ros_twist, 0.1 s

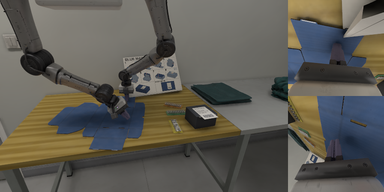R 23 145 42, -6 58 -81, 7 -81 -58, 0. L -252 164 19, -3 1 -100, 21 98 0, 0. Base. Camera 771 117 480, -91 15 -40, 16 99 -1

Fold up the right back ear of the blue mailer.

right_twist: {linear: {x: -0.137, y: -0.165, z: -0.002}, angular: {x: -0.48, y: -0.08, z: 0.11}}
right_gripper: {position: 0.005}
left_twist: {linear: {x: 0.000, y: 0.000, z: 0.000}, angular: {x: 0.00, y: 0.00, z: 0.00}}
left_gripper: {position: 0.000}
cmd_vel: {linear: {x: 0.000, y: 0.000}, angular: {z: 0.00}}
